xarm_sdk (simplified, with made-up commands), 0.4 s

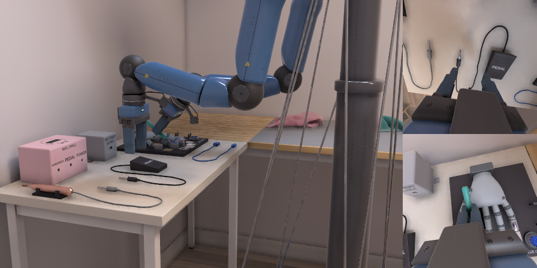R 567 -41 74, 63 7 -77, 11 -99 0, 10. L 446 272 93, 0 0 -100, 12 -99 0, 60. Base. Camera -258 1288 387, 43 -88 -21, -90 -44 0
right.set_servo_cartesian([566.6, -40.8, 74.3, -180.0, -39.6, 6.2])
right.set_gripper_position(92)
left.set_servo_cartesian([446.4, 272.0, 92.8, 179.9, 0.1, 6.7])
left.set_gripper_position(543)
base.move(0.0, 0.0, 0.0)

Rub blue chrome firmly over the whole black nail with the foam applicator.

right.set_servo_cartesian([546.1, -44.5, 73.0, -179.9, -39.7, 6.2])
right.set_gripper_position(2)
left.set_servo_cartesian([446.3, 272.0, 93.2, 179.9, 0.1, 6.7])
base.move(0.0, 0.1, 0.0)
